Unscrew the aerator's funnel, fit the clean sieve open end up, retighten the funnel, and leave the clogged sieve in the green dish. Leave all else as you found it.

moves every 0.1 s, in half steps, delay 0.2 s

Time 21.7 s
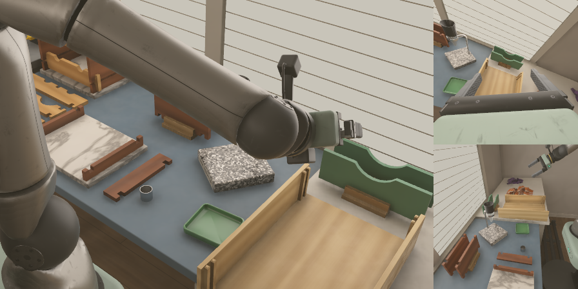C535 R545609423548552571588464468110e435544395

hold
R496502510497500503500
R491506529493502508500
R484510555490504515500
R478514574486508519500
R473516588483508522500
R469516593480510525500
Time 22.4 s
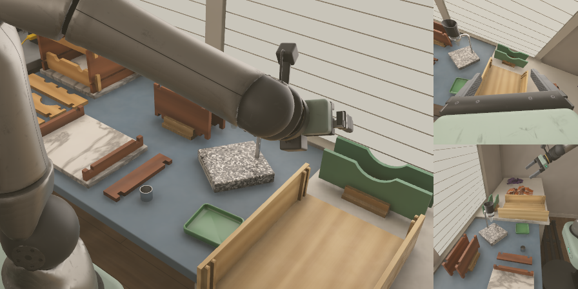C535 R542611434544562565590471467110e431544396

R471516594480510525500
R471516594480510525500
R471518594480512525500
R469516595479512524500
R468514594479512521500
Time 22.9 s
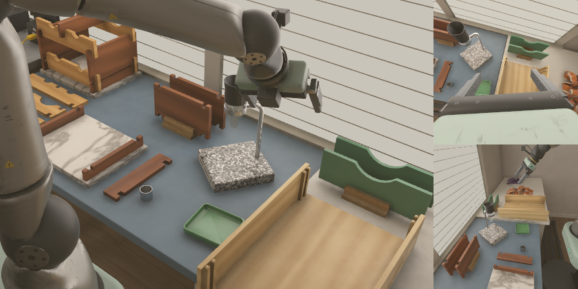C535 R534616460532582548592487462110e434544399

R469516593479514521500
R469516593477514523500
R470516591479514521500
R476512575483512517500
R483508549488508511500e538514542
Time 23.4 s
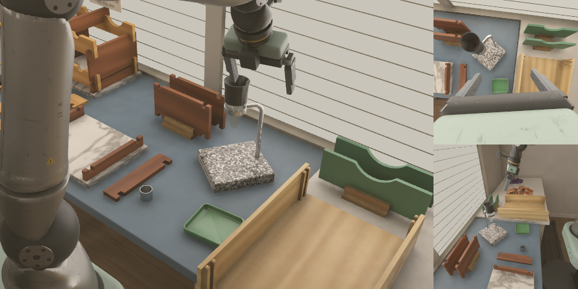C535 R526619484519594528589496454110e450545403

R489506533491506508500e507510546
R488504532493506508500e493508550
R489504530495504506500e490508550
R490504529493504505500e490510550
R488506535491506508500e490516563
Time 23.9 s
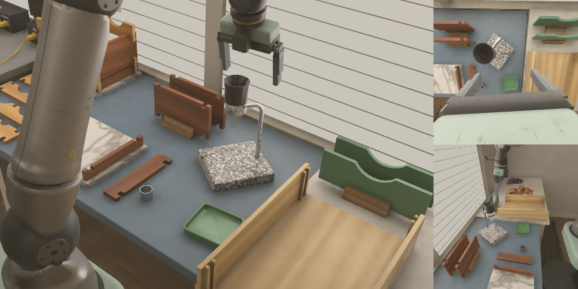C535 R522621497511598517585499448110e460549416

R485508548488506511500e487526582
R481508555486508509500e485536593
R482506554485508508500e484540590
R483504546488506508500e488540580
R488506535492504506500e491532559
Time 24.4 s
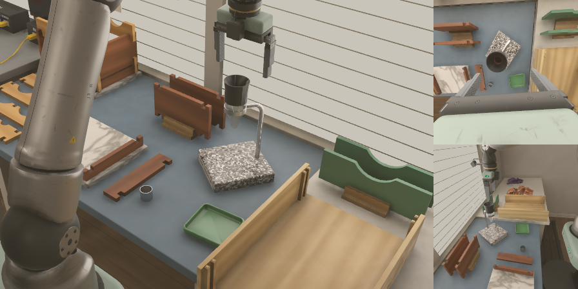C535 R518623509504600506582500443110e457555435

hold
hold
R501498498500502500500
hold
hold
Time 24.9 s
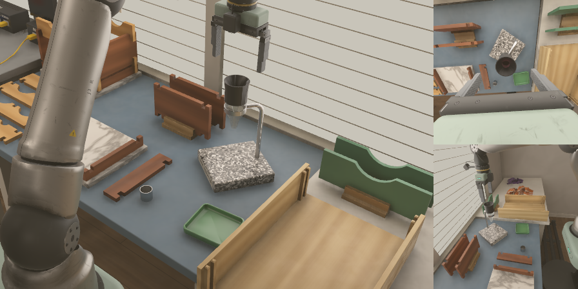C535 R516624515500600500580500440110e455561448

R500516500500498500482
R500534500500498500464
R500550500
R500556500
R500558500
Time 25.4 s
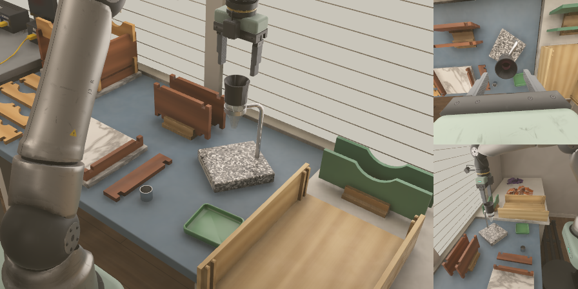C535 R516630515500600500581500441074e455562449

R500554500
R500546500
R500536500
R500520500
hold
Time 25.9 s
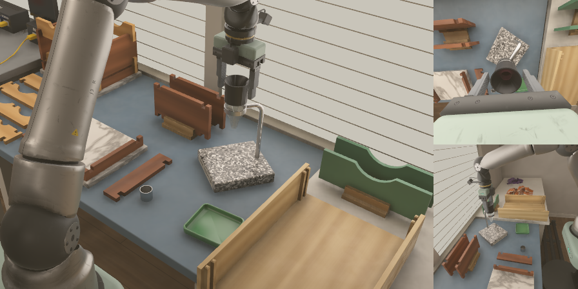C535 R516644515500600500581500441074e455564451

hold
hold
R500500500500500500460
R500500500500500500460
R500500500500500500460
R499500502500500500490
